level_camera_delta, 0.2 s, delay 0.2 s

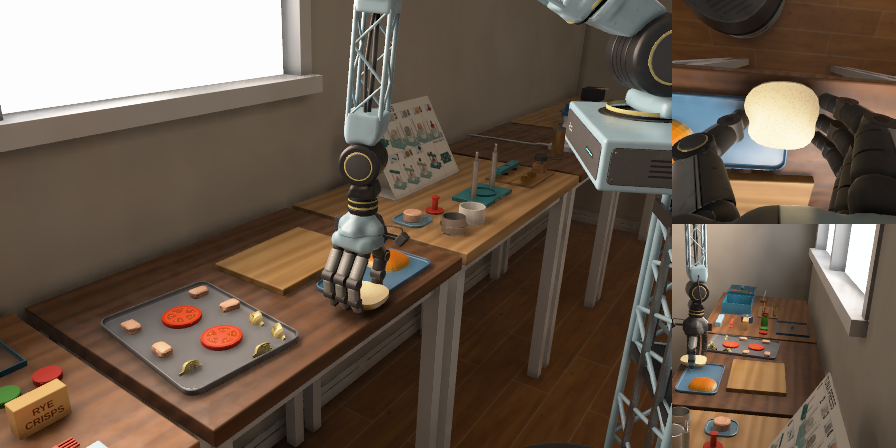R 52 571 1089, 0 100 1, -60 0 -80, 87, tips 0 -59 176, 30 52 178, 0 52 178, -30 52 178. Base. Camera 606, 0 36 93, 100 0 0

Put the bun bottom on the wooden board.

R500503500500500500519t500493500i500512500m500510500r500511500 B500500500
